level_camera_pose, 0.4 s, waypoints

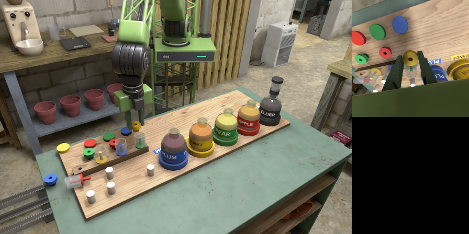R -124 556 732, 0 100 0, 84 0 54, 34. Base. Camera 638, 1 58 82, 100 -2 0
R469639433500600500584500554034 B500500500

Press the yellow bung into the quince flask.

R502622429500600500584500554000
